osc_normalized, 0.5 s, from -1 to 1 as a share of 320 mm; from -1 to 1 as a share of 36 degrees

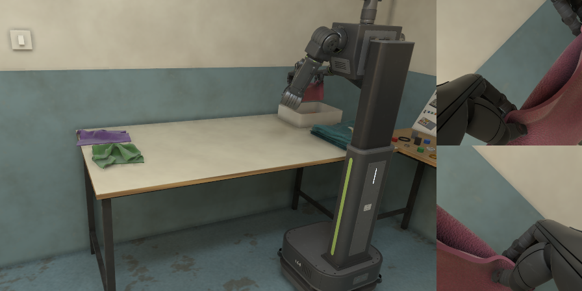R 501 -163 262, 34 0 -94, 94 1 34, 6, tips 16 23 105, 19 41 105, 6 42 107, -11 39 103, -23 40 92. L 500 7 260, 34 -12 -93, -89 28 -36, 5, tips 17 -24 105, 19 -42 105, 2 -40 106, -11 -39 102, -23 -39 92. Base. Camera -1195 1364 658, 83 -43 -36, -44 -90 6

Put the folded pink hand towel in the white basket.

[0.017, -0.297, -0.002, 0.000, -0.007, -0.012, 1.00, 0.000, 0.000, 0.000, 0.000, 0.000, 0.000, 0.000, 0.000, 0.000, 0.000, 0.000, 0.000, 0.000, 0.000, 0.000, 0.022, -0.296, 0.001, 0.000, 0.000, 0.000, 0.99, 0.000, 0.000, 0.000, 0.000, 0.000, 0.000, 0.000, 0.000, 0.000, 0.000, 0.000, 0.000, 0.000, 0.000, 0.000, 0.000, 0.000, 0.000]
